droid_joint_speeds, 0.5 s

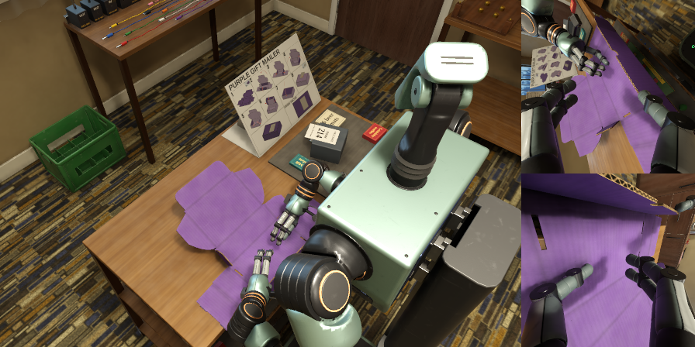R joints -12 -3 103 42 -92 -92, 339 -54 856, -2 71 -70, -4 70 71, 46, tips 0 -30 143, 12 33 147, -12 33 147. L joints -43 15 131 63 -59 -60, 272 97 941, 36 -76 -55, -42 40 -82, 89, tips 0 53 146, 12 -53 147, -12 -53 147. Torso joints 814. Base. Camera -63 524 2010, 41 -49 -77, -77 -64 0

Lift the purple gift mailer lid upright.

[0.00, 0.00, 0.00, 0.00, 0.00, 0.00, 0.33, 0.000, 0.002, 0.000, 0.000, 0.000, 0.000, 0.000, 0.000, 0.000, 0.59, 0.62, -0.64, 1.03, -0.19, 0.98, 0.28, 0.000, 0.002, -0.002, 0.000, 0.000, 0.000, 0.000, 0.000, 0.000, 0.000, 0.000, 0.000, 0.000]
